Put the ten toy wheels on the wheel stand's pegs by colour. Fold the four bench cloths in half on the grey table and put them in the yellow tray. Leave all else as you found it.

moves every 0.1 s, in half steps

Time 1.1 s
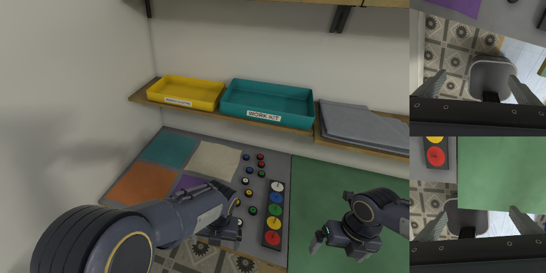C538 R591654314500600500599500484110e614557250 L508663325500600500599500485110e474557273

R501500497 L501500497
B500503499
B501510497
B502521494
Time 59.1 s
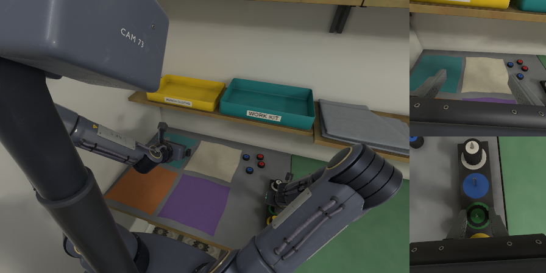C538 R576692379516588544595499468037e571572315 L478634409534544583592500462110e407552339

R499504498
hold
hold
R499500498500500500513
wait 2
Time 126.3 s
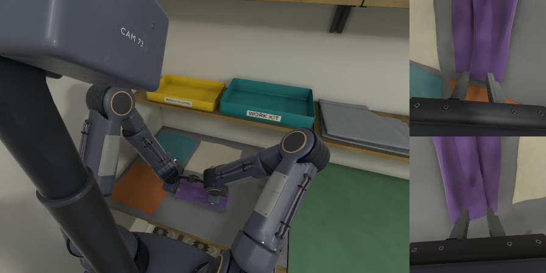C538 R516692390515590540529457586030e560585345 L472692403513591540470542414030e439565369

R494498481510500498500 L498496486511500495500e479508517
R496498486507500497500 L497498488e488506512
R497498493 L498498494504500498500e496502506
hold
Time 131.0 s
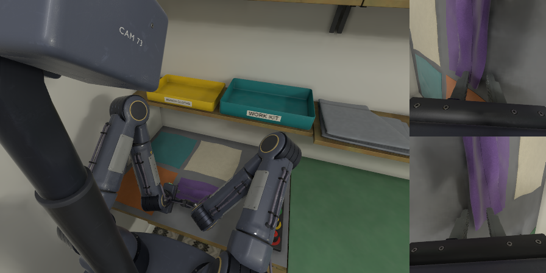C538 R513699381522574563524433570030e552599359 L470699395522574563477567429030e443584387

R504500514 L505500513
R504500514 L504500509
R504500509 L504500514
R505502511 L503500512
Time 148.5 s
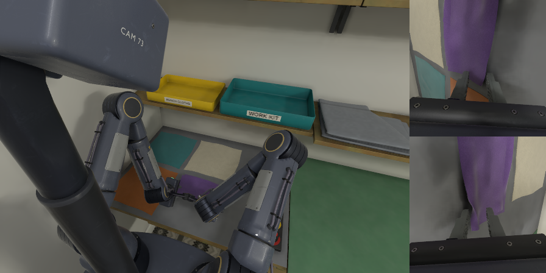C538 R515698385521577561525436573030e554595356 L470698400521577561475564428030e439580385

R495498483 L492500482
R496498484 L496500484
R495500487 L496500486
R496500491
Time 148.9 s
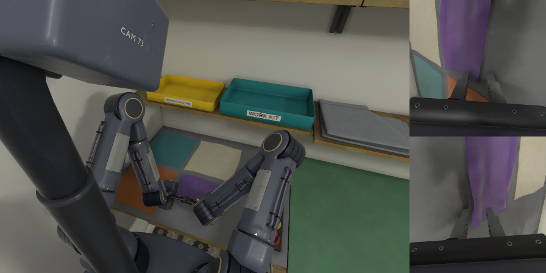C538 R514698382521577561525436573030e553595357 L469698397521577561475564428030e440581386

L498498496
hold
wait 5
R498498501498500501504 L500500500500500500504
L503500501498498501500
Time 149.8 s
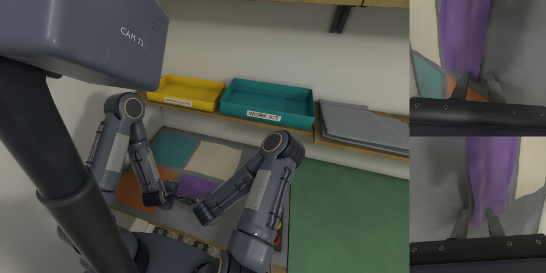C538 R514698382521577560525436573030e553595357 L469698397521577561475564428030e440581386

R497500503496500502500 L503500503496498502500
R497500508494500502500 L505498507494500502500
R498500512493500503500 L504500509494500502500
R500500511493500503500 L505500511494500502500
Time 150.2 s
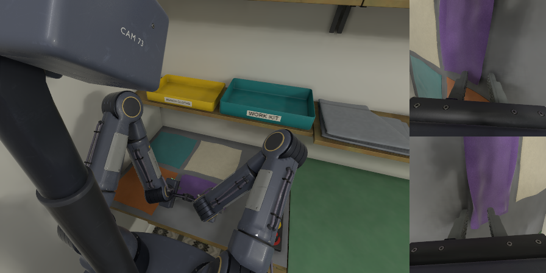C538 R513699384520580557526440575034e554594355 L470699399519579558475561425034e439579385

R503500512494500502500 L505500511494500500500
R505500511494500502500 L505498511494500500500
R505500511494500502500 L504500514494500502500
R505500511493500503500 L504500514493500503500
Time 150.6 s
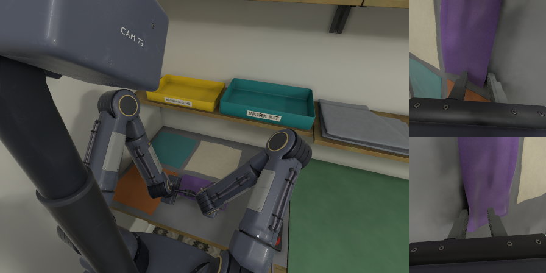C538 R514699387518582554527443578034e555592354 L471699402518582555474558423034e438577383

R503502507486500504500 L502502510487500505500
R502502504481500506500 L502502506482500508500
R501500502480500508500 L502500504479500507500
R502500504480500508500 L501500502479500507500
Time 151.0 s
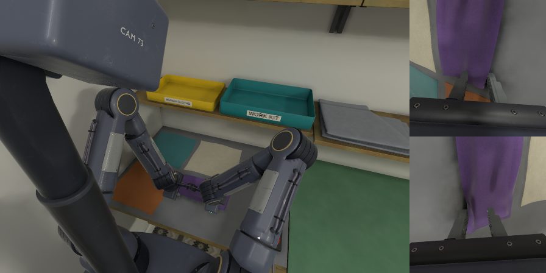C538 R515699388515589543529455584034e557589350 L472699404514589544472546416034e438573379

R501502502479500507500 L500502500477500507500e550478459
R500502500479500507500 L502504499477500507500e585482443
R502502499483500507500 L506506500482500503500e617494427
R500500500485500506500 L504500500484500504500e629508415
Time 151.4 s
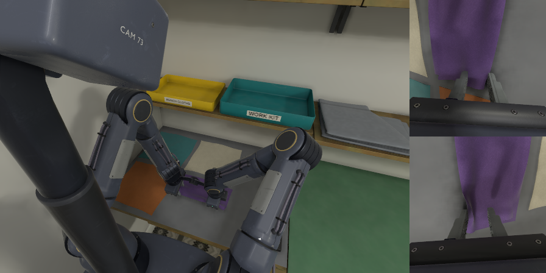C538 R515700389510595529531469590034e558587349 L473701404511595530470532410034e454570368

R499500498489500505500 L497496499488500507500e598514433
R497500499493500503500 L496496500492500506500e557514461
R497500499
hold
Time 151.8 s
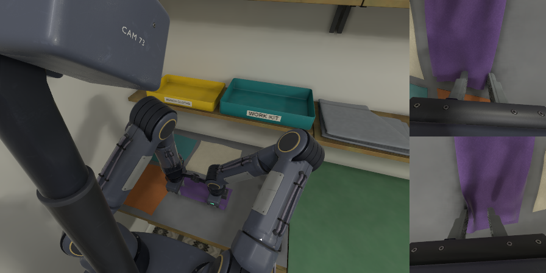C538 R515700389507597523531476592034e559588348 L473700404508597523469524408034e468572358

hold
hold
R499498498497500499500 L498500501494500500500e523512488
R500498500496500500497 L498498501488500503497e541520479
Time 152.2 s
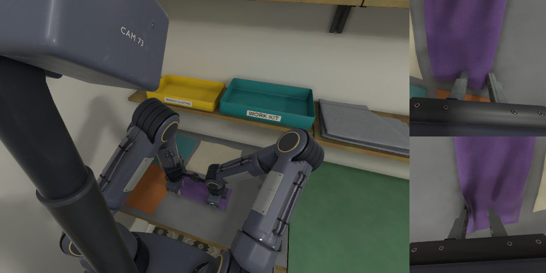C538 R515700389508597522531477592034e559588348 L472700404507598520469521408034e470573357

R499500498494500500500 L503496501484500504500
R500502496494500502494 L500496500483500505500
R498502496496500502500 L498498501483500507500
R498500496496500502492 L498498501483500507494
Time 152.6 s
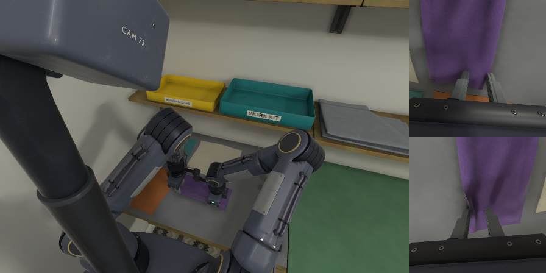C538 R515701388507598518532480593025e560589349 L473700405503600508468508406026e477577354

R496498495496498502500 L500498500483500505500
R498498496496500502496 L500498500483500505496
R498500496 L500498500481500506500
R498500494500500500496 L499500498483500507496
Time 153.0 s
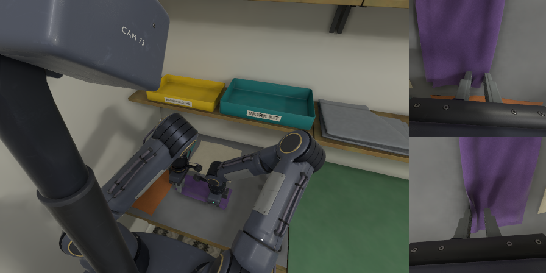C538 R515701388506598516532483593017e560590349 L473700405498600494468494405017e481582356

L497500499489500505500
R497500497500500500496 L497500497493500503495
R497500497
R498500494500500500496 L499500498500500500497
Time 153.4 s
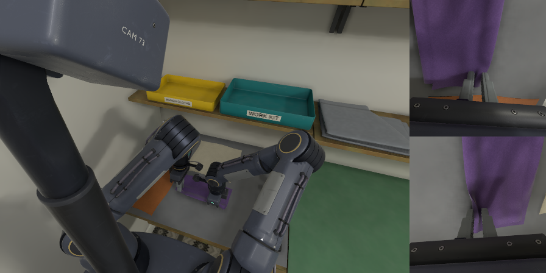C538 R514701387506599516532483593008e560590349 L473700405496599490468489406009e482584357

L499502498502500499500
R498500496500500500495 L498502496504500498495
R498500496 L498502494506500498500
R498500494 L498500494506500498500
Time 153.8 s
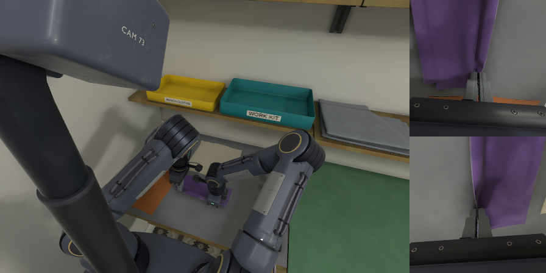C538 R514701387506598516532483593002e560589349 L473700404497600493468492406003e482584356

R498502494
hold
R498500496500500500490
hold
